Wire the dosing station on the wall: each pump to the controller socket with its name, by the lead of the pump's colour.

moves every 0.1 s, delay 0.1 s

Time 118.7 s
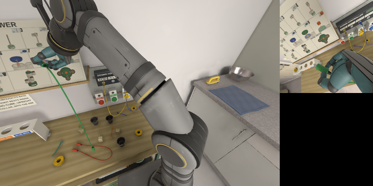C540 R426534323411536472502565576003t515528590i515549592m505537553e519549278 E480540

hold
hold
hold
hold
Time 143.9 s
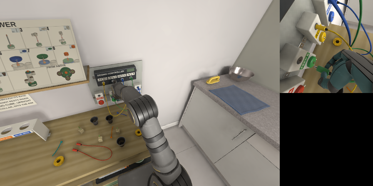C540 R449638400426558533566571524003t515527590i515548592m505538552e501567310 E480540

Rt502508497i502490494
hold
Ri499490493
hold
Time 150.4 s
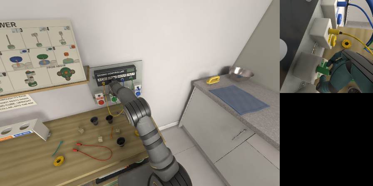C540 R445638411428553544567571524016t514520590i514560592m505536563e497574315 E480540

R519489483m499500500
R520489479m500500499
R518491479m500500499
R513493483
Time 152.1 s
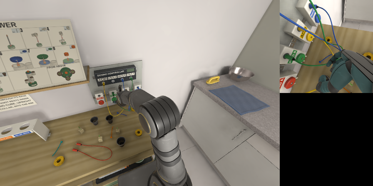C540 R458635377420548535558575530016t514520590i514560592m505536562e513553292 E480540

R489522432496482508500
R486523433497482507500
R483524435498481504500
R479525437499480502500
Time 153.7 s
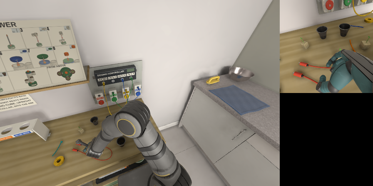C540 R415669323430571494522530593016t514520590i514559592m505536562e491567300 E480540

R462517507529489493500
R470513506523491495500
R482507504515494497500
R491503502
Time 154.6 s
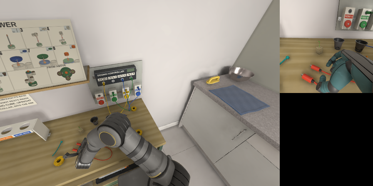C540 R404674325435576508511500599016t514520590i514559592m505536562e479577299 E480540

R480514496500498500500t501506499i501494498m500500498
R472520495499497500500t500502500i500498499m500500499
R472523495499497501500t501506498i501494498m500500498
R479523497t500499501i499502501m500500501
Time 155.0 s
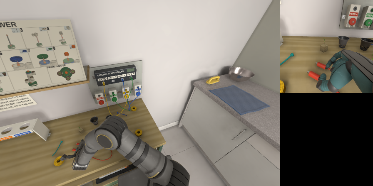C540 R396679324435576506509500600010t514523590i515555590m505536561e475584299 E480540

R487523498500498501500
R493516500
R497509500
Rt500499500
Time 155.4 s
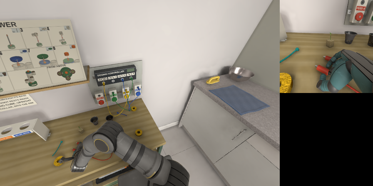C540 R393685323434575505507500600012t514522591i514557591m505536562e472590299 E480540

hold
hold
hold
hold
R501500504500501500500t500502500i500498500
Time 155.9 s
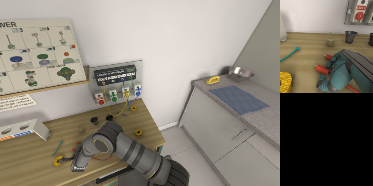C540 R393685323434575505507500600012t514522590i514557591m505536562e471590299 E480540

R501499506500502500500t500505500i500495500
R501499507
Ri501495500
Rt500498500i501495500
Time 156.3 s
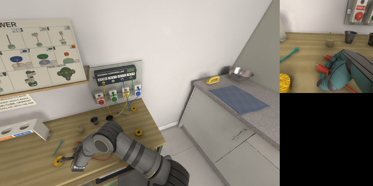C540 R393685325434575506509500600006t515526591i515553591m505536562e472590299 E480540

R501499501t500496500
Rt500501499i500498499
Rt501507497i501495497m500500497
Rt500506498i500497498
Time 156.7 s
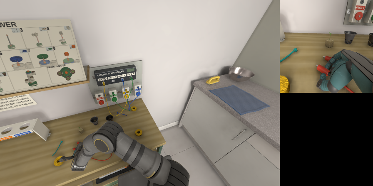C540 R393685325434575506509500600006t515524590i515550591m505536562e472590299 E480540

Ri500496499
Rt500505499i500495498m500500497
Rt501506498i501494497
Rm500500497
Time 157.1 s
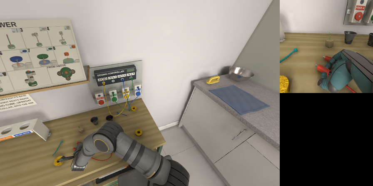C540 R393685325434575506509500600004t514526590i515549591m505537558e472590299 E480540

Rt501503499i501497498m500500497
R501497500t501504499i501496498
R501488499499500501500t501506498i501494497m500500498
R502476496498500502500t501507497i501493496m500501498
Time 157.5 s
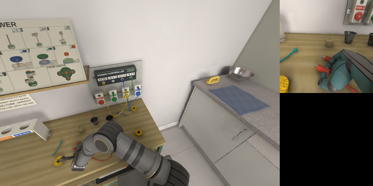C540 R393685325434575506509500600004t515526590i516549591m505537555e472590299 E480540

R504463488495500506500t501508497i502492496
R508455478492499511500
R511450467488497516500i501492496
R513447460484496520500t501508497i500491495
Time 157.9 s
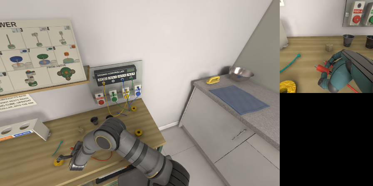C540 R394674321429570502508506599003t514527590i517549591m505538553e478579298 E480540

R513444458480493521500t502510496i501489494
R512441459478491521500t502512495i502488493
R510437466478489521500t503514494i503487492
R507433473479488520500t503515492i503485490
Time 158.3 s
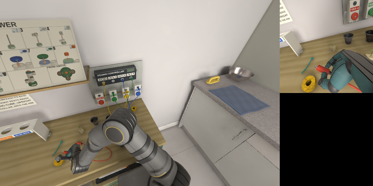C540 R397656307416551484498527596003t514527590i517548591m505538553e490566298 E480540

R505430482481487519500t503517491i501484489
R503428490484486517500i503484489
R501427498486486516500
R499427505488487515500
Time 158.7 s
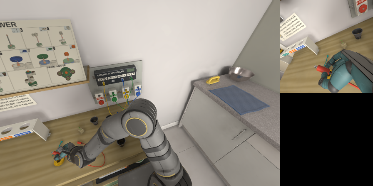C540 R398634300411528464478543588002t514528590i516548591m505538553e505557298 E480540

R498427511490488515500
R496427516492489515500
R495426521493490515500
R494425525494491516500
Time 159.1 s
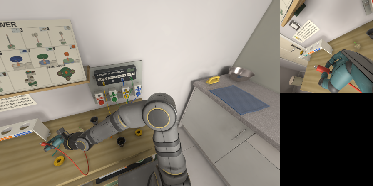C540 R397611302414510450460548578002t513528590i516548591m505538553e518558305 E480540

R494425528495491516500
R494426530497492516500
R494428532497493516500
R493429533498495516500
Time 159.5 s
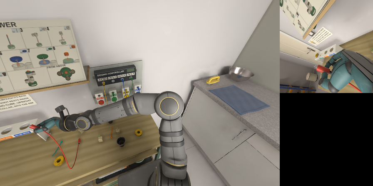C540 R394588310419494442446544572002t513528590i516548591m505538553e524567318 E480540

R493431533498496516500
R492431533499496515500
R492432533499497515500
R492432533499498515500
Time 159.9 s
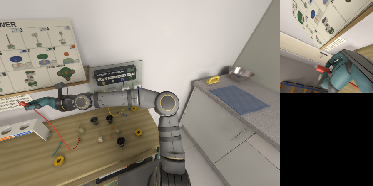C540 R392566319424480438436535568002t513528590i516548591m505538553e522576325 E480540

R492432532499499515500
R493432530499499514500t504516492
R494433527499500512500
R495437522499500510500
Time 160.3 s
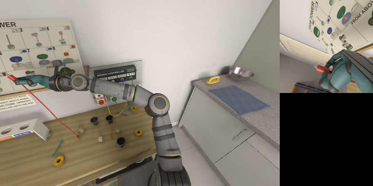C540 R389544329429469437430525567002t514528590i516548591m505538553e513580327 E480540

R497446516
R499457509500500505500
R501471505
hold
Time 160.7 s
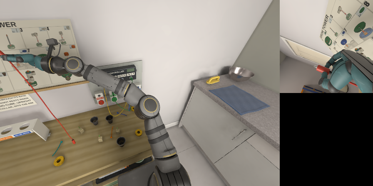C540 R388528334431464437428521566002t514528590i516548591m505538553e504578322 E480540

hold
hold
hold
hold
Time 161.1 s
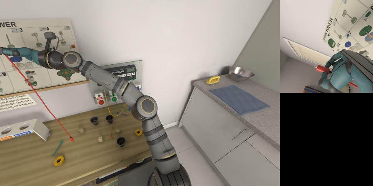C540 R388525334432463437428520567002t514528590i516548591m505538553e503578322 E480540

hold
hold
hold
hold
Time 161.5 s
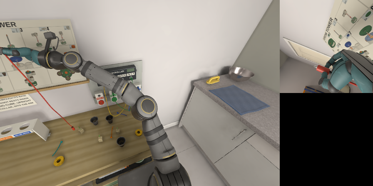C540 R388525334432463437428520567002t514528590i516548591m505538553e503578322 E480540

hold
hold
hold
R520499504500501498500
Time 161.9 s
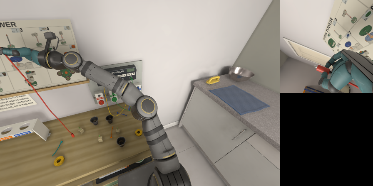C540 R388525334432463437428520567002t514528590i516548591m505538553e503578322 E480540

R539499508501501496500
R556499512502501495500
R562499512502500494500t505516492e558495508
R563499512502500494500e556497505
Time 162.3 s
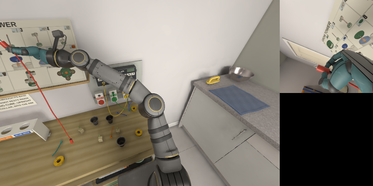C540 R399525337430466438430522568002t514528590i516548591m505538553e517576324 E480540

R563499511503500493500e554499501
R563499512503500493500
R563500512503500494500
R563500512503500494500
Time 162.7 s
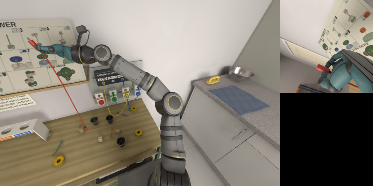C540 R418525340427473437432525569002t516528590i516548591m505538553e534575324 E480540

R563499512503500494500
R563499512504500494500
R563499511504500494500
R563499511504500494500e533508491
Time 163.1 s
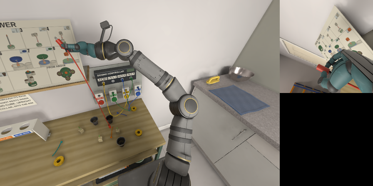C540 R437526344425479437434527570002t516528590i516548591m505538553e547576322 E480540

R563499511504500494500
R563499512504500494500
R563500512504499494500
R563500512504499494500
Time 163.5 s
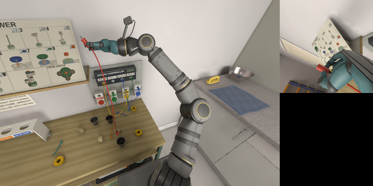C540 R457526347424487437436528571002t516528590i516548591m505538553e556578318 E480540

R563499512504499494500
R562499512504500494500i503484488
R562499511504500494500
R562500511504500494500
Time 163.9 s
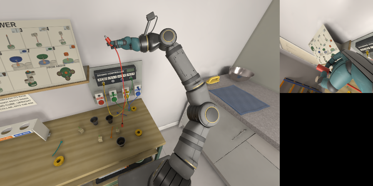C540 R476526351423494436437529572002t516528589i516548591m505538553e561579315 E480540

R562502511504500495500
R562511511505499495500
R562523511505499495500e516505489
R562538511505499494500e523512486
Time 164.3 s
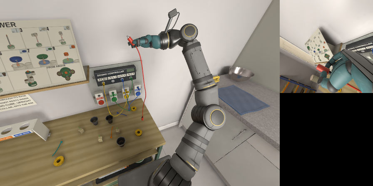C540 R495528355423502436439529574002t516528589i516548591m505538553e564579313 E480540

R560547511505499495500
R544539508
Rt502516493
R510510502501500498500
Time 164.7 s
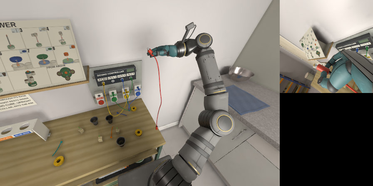C540 R512540358424508436440528575002t516528589i516548591m505538553e571584309 E480540

Rt501514494i503485489m500500499
R500501500t501509497i502488492
Rt501505499i501491495
Ri501491494
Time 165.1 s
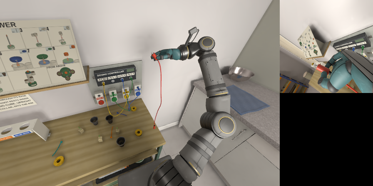C540 R514542358424509436440529575003t515528590i516548591m505538552e571584309 E480540

Rt502507498
Ri502492495
R509511502501500499500
R526530506502499498500
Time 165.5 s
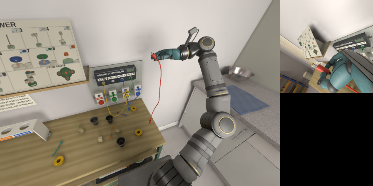C540 R514542358424510436440529575004t515526591i516548591m505538552e572585309 E480540

R528544506500501496500
R512548504495504494500
R487539501488510491500t502509496i501491494
R467525499483517488500t502511495i501490493e513495473
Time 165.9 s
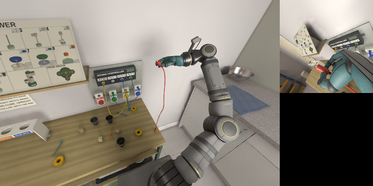C540 R520554359423512437443532576004t515526591i516548591m505538552e577590305 E480540

R457514499481523486500t502513494i502488492
R455509500481527485500t502514494i502487491
R455508502481529486500t503516493i502485489
R457509505481530486500t503517492i504484489
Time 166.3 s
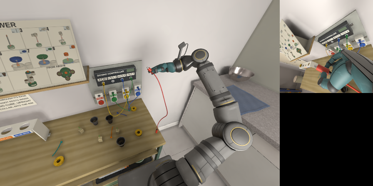C540 R507559360412513454468554578003t515527590i515548591m505538552e578582296 E480540

R458512508481531487500t503515493i504486490
R459516511482531488500t502510496i502489493
R458521513482531488500t502506498i502492495
R458526517481531489500
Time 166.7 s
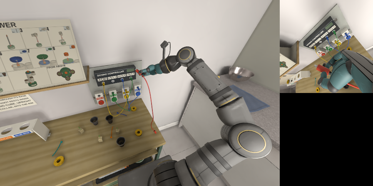C540 R494563363404519481501572570003t515527590i517548591m505538552e571569287 E480540

R456531521481531490500
R455537526481530491500t502508497i501491494e445465502
R454543530482528491500t502511496i501489493e440471510
R456546533484525493500t502512495i500488492e439478518
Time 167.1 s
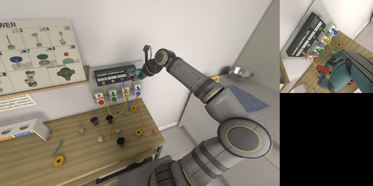C540 R480574370405529508529582549003t515527591i519548591m505538552e555557287 E480540

R458547535487522494500t503514493i500486490e443487526
R461547537489518495500t503516492i502485489e454498535
R463547538491514496500t503517491i504484489e465509545
R464549540493511497500
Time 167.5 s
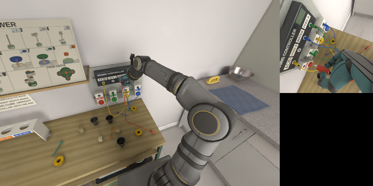C540 R467589381410537524543586527003t516527590i516548591m505538552e540555297 E480540

R466550541494508498500
R469549541
R474543538497503499500
R479535533
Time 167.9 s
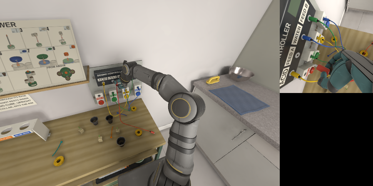C540 R458603394413540529546587518003t516527590i515548591m505538552e533563312 E480540

R486526524
hold
Rt502515493i503486490
Rt501511496i502490493
